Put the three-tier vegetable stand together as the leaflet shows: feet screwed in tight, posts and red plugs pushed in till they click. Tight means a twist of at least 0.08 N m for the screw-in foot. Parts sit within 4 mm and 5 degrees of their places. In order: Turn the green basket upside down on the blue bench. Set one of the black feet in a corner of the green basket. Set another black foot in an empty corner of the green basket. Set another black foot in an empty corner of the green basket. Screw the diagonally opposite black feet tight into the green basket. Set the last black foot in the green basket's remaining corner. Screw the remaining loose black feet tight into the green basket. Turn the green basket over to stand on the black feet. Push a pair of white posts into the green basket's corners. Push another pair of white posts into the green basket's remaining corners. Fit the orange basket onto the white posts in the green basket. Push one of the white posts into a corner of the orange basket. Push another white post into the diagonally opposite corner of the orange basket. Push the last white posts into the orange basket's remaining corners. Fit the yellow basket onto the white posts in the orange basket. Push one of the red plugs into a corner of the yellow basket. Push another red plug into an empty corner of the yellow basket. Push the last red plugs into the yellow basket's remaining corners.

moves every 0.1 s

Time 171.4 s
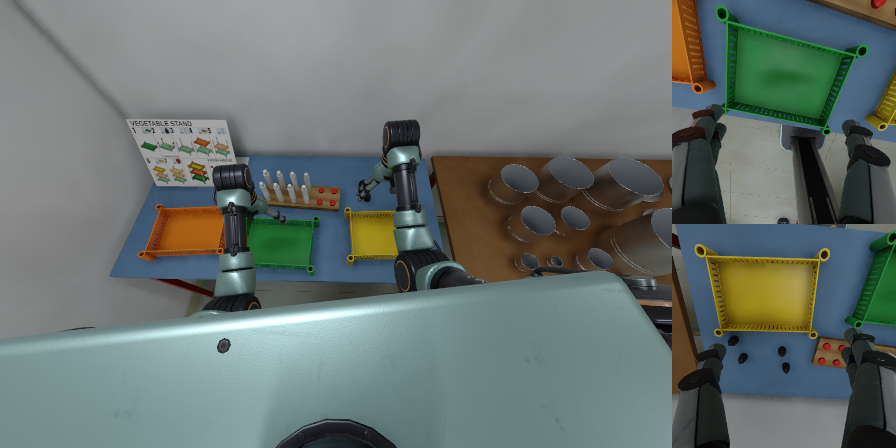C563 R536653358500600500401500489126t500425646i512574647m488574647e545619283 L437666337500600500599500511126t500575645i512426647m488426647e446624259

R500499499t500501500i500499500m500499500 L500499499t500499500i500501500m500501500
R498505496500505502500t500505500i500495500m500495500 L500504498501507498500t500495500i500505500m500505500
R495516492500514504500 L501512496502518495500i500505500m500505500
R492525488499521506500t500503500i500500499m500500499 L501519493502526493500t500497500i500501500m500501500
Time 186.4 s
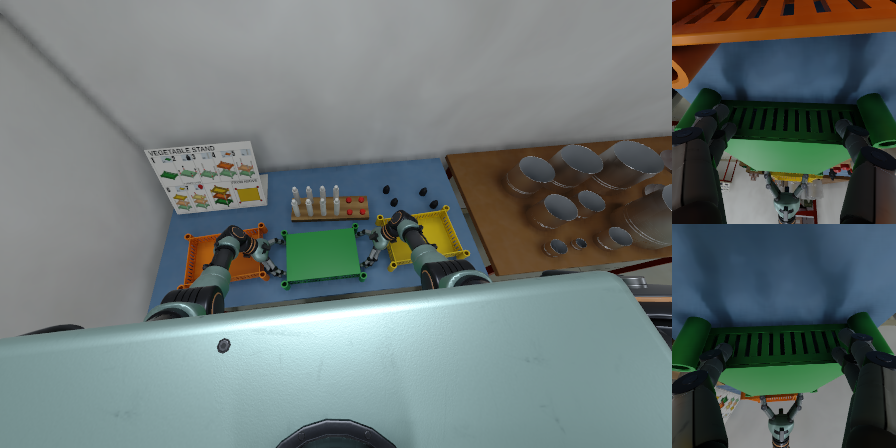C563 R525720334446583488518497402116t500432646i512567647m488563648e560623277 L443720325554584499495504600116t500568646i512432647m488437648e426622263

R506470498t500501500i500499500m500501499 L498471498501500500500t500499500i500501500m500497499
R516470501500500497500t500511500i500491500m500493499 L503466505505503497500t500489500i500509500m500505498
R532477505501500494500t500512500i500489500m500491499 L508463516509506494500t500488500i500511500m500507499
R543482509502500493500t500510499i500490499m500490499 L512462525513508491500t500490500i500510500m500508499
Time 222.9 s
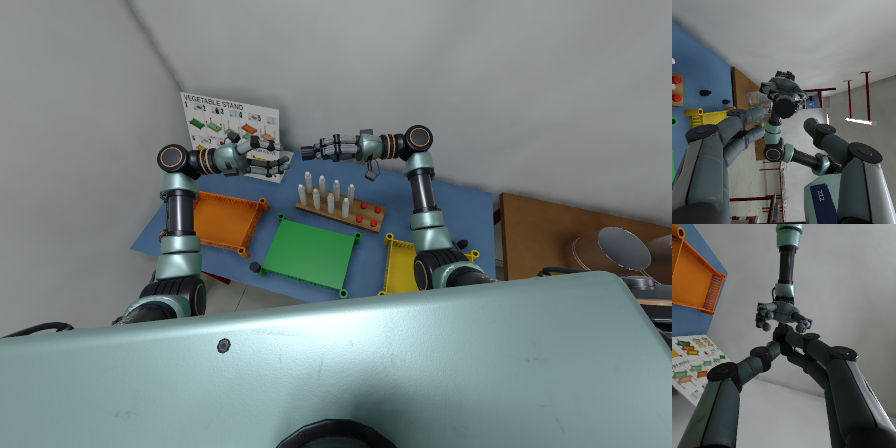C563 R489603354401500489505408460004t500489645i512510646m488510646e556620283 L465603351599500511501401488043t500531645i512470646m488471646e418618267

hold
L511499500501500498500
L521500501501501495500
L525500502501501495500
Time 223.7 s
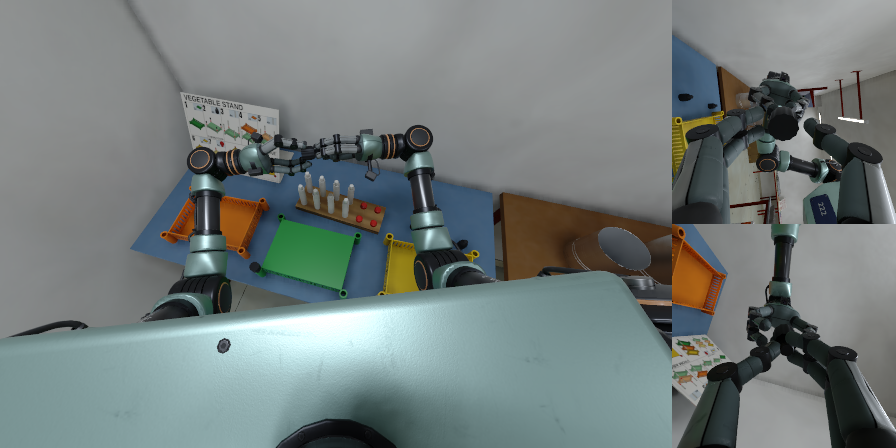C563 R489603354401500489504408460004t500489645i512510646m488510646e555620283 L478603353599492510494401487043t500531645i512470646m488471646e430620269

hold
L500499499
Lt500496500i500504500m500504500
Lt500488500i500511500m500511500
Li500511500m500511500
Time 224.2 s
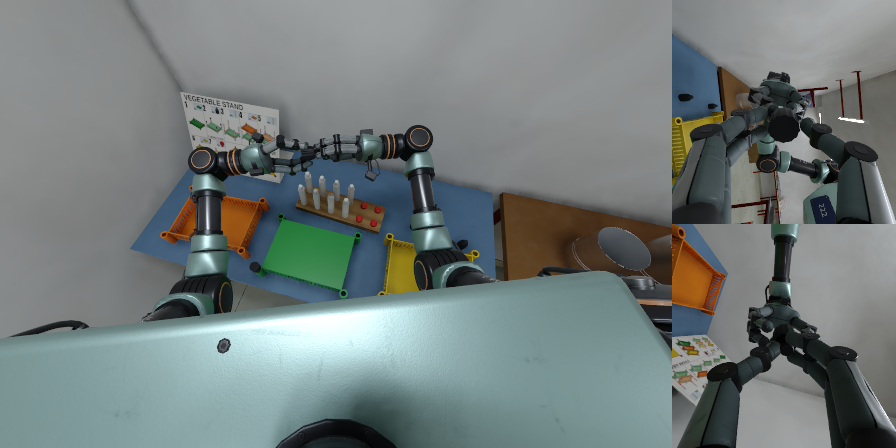C563 R489603354401500489504408460004t500489645i512510646m488510646e556620283 L479603353599493510494401487030t500524645i512476646m488477646e430620269

Lm500507500
Lt500499499i500500499m500500499
Lt500495497i500502498m500503498
Lt500491496i500505498m500506498
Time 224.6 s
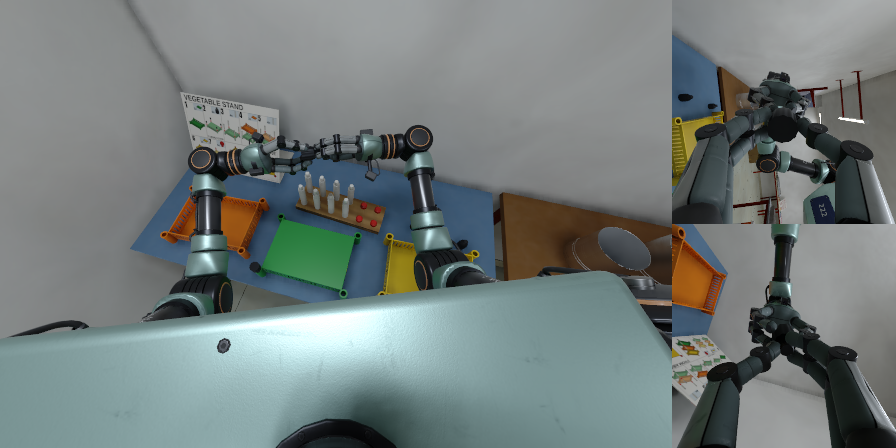C563 R489603354401500489504408460004t500489645i512510646m488510646e556620283 L479603353599493510494401487026t500522645i512479646m488479646e430620269

hold
Rt500505498i500495498m500498499 Lt500491498i500506499m500507499
Rt500502500i500498500m500499500 Li500506499
Rt500499500i500501500m500501500 Lm500508498
Rt500498500i500502500m500502500 Lt500490497i500507498
Rt500497500i500503500m500503500
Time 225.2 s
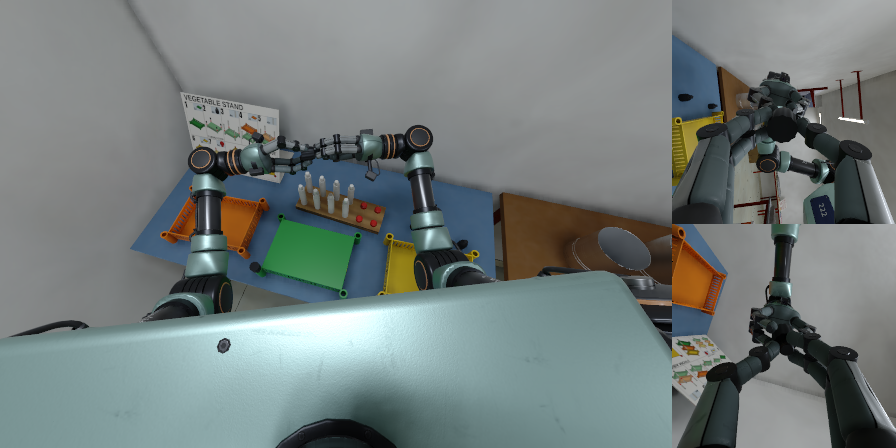C563 R489603354401500489504408460007t500487645i512511647m488512647e556620283 L479603353599493510494401487024t500521645i512479646m488479646e430620269

Rt500496500i500505500m500505500
Rt500492500i500509500m500509500
R500499499t500494500m500507500
Ri500505500m500504500
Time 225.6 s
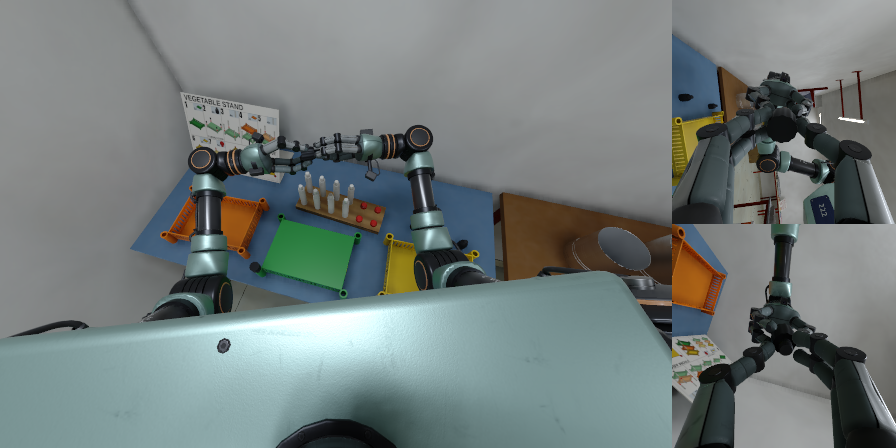C563 R489603354401500489504408460022t500480645i512518647m488519647e556620283 L479603353599493510494401487024t500521645i512479646m488479646e430620269

hold
R501499499t500498500i500502500m500502500
R508499500
R516499500t500498500
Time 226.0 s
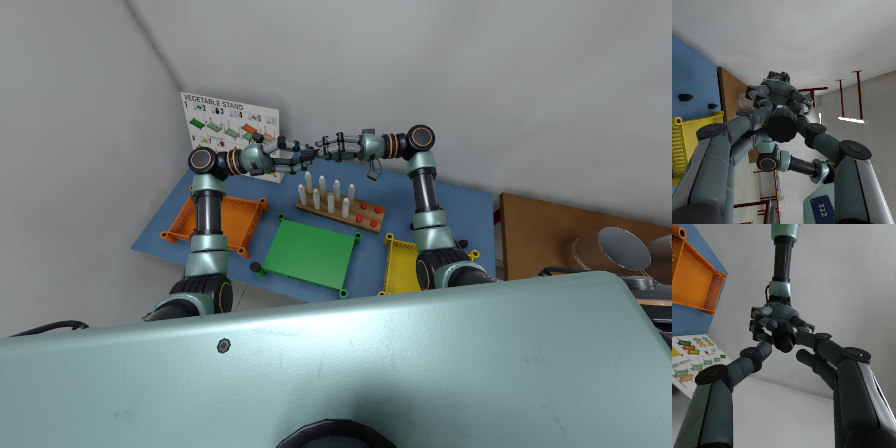C563 R491603354401500489505408460026t500478645i512521647m488521647e557620283 L479603353599493510494401487024t500521645i512479646m488479646e430620269

R522499501
R524499501
R521499501
R515499500
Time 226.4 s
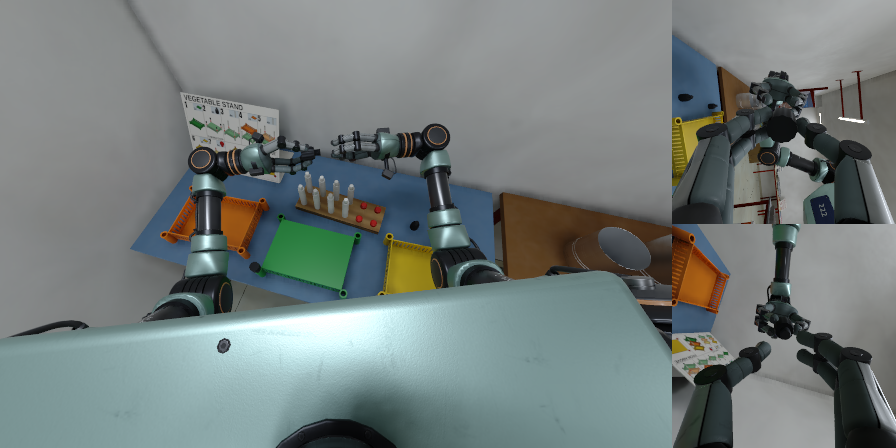C563 R500603355401500489504408460028t500477645i512522647m488522647e564619284 L479603353599493510494401487024t500521645i512479646m488479646e430620269

R507499500
hold
hold
R500499498
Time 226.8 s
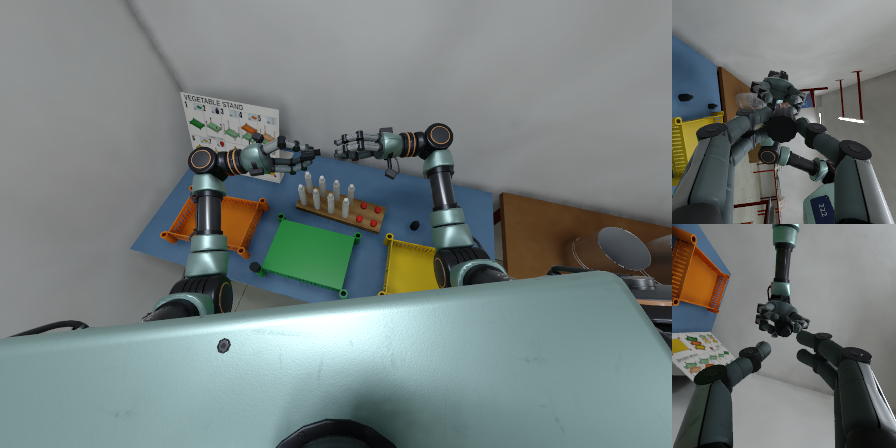C563 R502603356401500489504408460028t500477645i512522647m488522647e566619284 L479603353599493510494401487024t500521645i512479646m488479646e430620269

R501499499t500496500i500504500m500504500 L500501498500500501500
R506499499501500500500t500492500i500508500m500508500 L501511493499500504500
R511499500502500500500 L501523487498499507500
R512499500502500500500 L502534482497498511500
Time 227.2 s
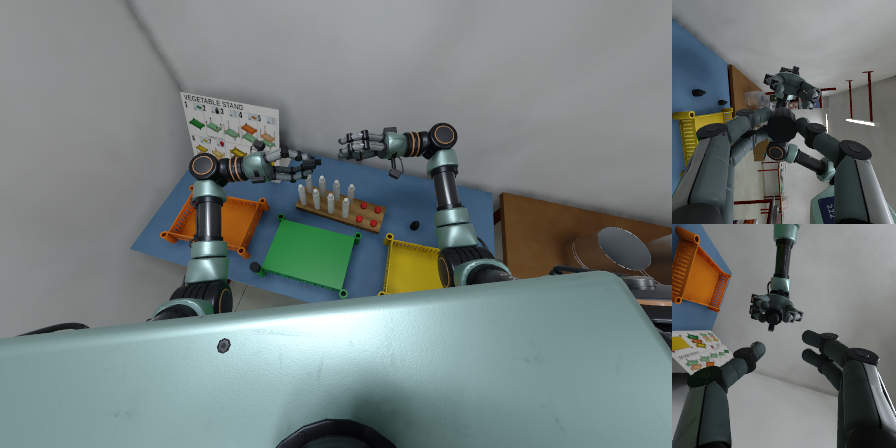C563 R504603356401500489504409459040t500471645i512528647m488528647e568619284 L479608350599498511500401488024t500521645i512479646m488479646e430622265

R510499499502500500500 L502542477497497514500
R505499499 L501546474496497516500
L499547472496497517500
L496546471496498517500
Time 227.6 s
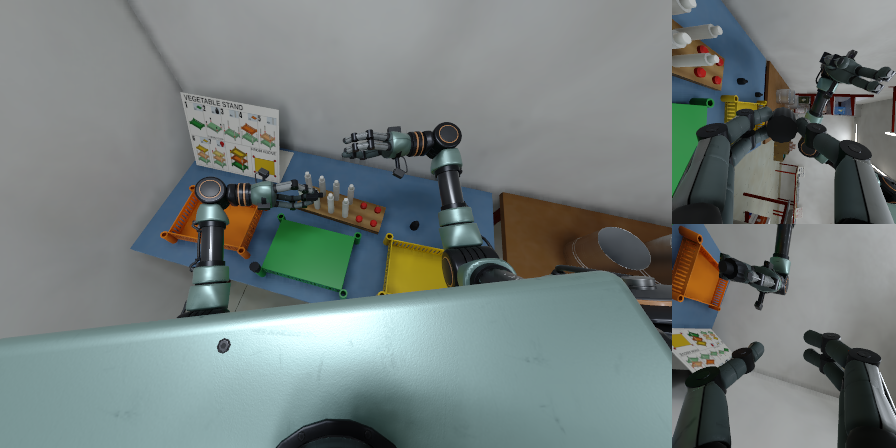C563 R506603356401500489504410458044t500469645i512530647m488530647e570618285 L479631339596525515526403495024t500521645i512479646m488479646e431626253

R500499499 L495544470496498517500
L493542467495498517500
L491540465495498517500
L488539463495498518500
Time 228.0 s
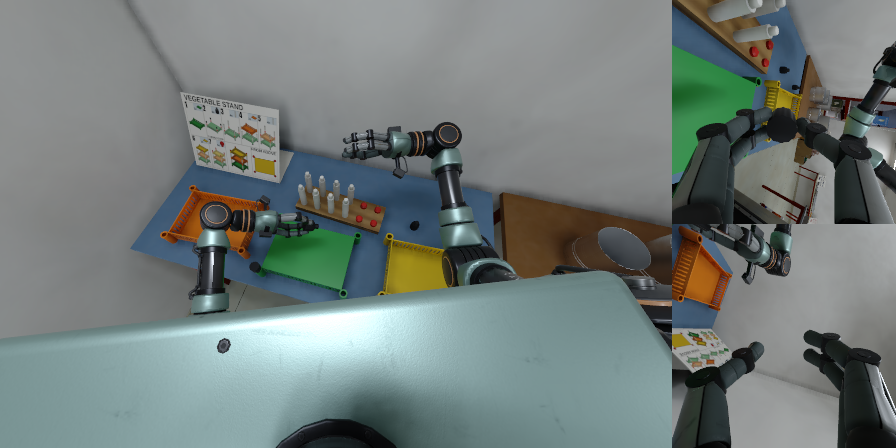C563 R507603356401500489504410458044t500469645i512530647m488530647e570618285 L475650325586549516549413503024t500520645i512479646m488479646e433628238

L487536463496498518500
L485534461496498518500
L483531460495498518500
L480527459495498519500
